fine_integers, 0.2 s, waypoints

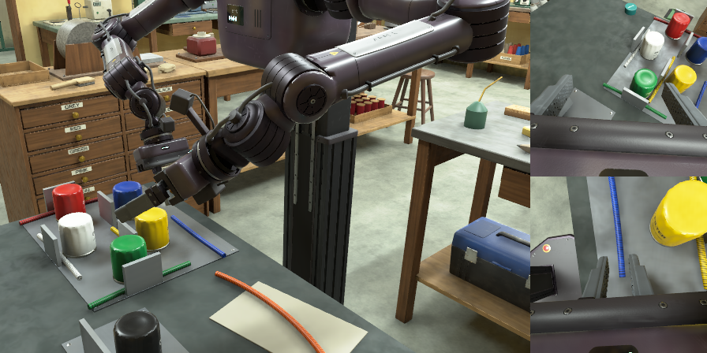R 348 22 861, 3 50 -87, 100 -6 0, 24. L 534 281 1020, 38 -73 -57, -88 -47 1, 110. Base. Camera 848 917 1355, -59 -70 -40, -77 64 1
34774,2236,86135,-19951,-18740,-5310,2389,53403,28082,102019,20793,-12412,10823,10977,0,0,0

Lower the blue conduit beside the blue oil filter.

34928,3174,84373,-19828,-18809,-5384,2389,53402,28060,102012,20793,-12416,10820,10977,-19,17,1
